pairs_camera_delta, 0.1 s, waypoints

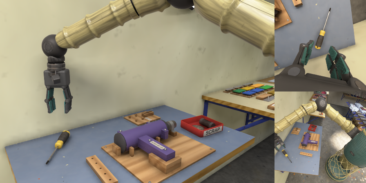R -303 61 820, -2 97 26, -100 -1 -2, 50. Base. Camera 411, 1 -97 -25

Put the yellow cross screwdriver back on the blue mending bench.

done
